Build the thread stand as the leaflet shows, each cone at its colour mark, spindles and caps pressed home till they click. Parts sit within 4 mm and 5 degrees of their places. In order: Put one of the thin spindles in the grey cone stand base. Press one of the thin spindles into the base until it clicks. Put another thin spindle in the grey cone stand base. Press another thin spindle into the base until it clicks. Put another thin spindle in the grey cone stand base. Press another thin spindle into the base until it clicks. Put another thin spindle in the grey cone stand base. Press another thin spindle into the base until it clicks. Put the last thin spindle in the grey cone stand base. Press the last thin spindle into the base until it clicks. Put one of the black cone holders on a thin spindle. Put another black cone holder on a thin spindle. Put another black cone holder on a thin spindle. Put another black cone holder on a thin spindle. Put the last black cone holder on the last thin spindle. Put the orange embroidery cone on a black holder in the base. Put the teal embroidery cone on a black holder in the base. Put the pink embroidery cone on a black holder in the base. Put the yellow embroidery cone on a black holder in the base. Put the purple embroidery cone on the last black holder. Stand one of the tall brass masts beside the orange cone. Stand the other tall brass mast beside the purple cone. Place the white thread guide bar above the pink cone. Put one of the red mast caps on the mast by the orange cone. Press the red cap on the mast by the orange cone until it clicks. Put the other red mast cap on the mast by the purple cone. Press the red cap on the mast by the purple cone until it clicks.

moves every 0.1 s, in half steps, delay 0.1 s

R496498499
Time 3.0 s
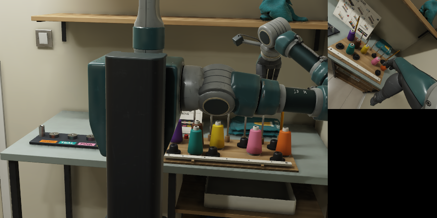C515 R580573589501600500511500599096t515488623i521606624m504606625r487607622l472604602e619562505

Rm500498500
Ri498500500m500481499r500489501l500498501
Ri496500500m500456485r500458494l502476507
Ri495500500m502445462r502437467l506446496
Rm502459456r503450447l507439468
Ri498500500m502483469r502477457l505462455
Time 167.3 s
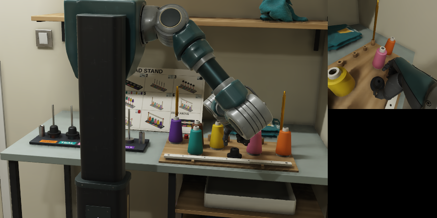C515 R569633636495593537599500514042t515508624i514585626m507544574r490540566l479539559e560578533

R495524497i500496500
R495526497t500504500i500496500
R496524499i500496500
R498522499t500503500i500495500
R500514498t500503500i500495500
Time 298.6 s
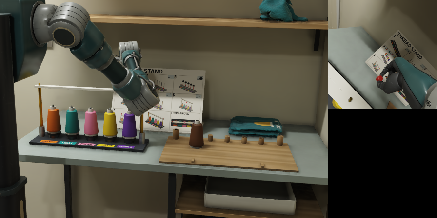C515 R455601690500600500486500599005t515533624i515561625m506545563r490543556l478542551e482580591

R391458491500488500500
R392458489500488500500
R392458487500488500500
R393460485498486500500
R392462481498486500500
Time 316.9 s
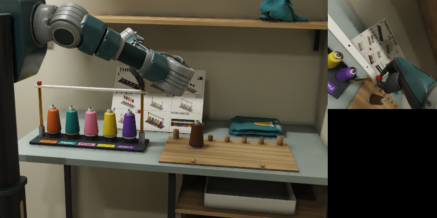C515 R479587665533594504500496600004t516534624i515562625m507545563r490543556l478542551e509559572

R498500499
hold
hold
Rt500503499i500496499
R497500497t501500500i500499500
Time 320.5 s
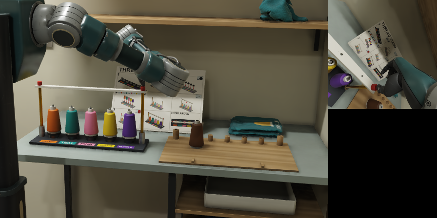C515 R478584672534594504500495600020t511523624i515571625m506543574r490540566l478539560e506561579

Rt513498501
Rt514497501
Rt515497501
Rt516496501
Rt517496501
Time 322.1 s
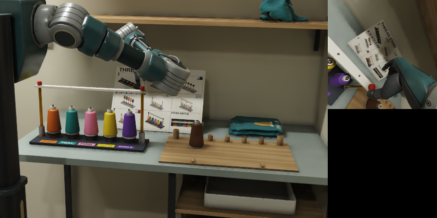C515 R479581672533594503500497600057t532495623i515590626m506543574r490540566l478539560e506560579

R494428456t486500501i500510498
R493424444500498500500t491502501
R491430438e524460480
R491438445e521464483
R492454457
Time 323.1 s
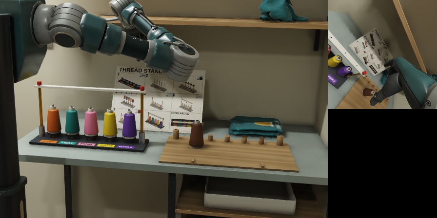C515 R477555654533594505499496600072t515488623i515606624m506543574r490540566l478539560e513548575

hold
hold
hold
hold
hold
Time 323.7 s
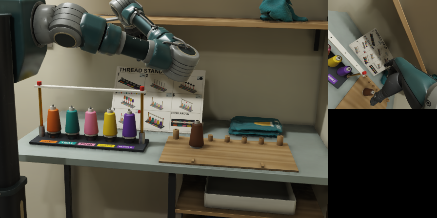C515 R477555654533594504499496600072t515488623i515606624m506543574r490540566l478539560e513548575

hold
hold
hold
hold
hold
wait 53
done
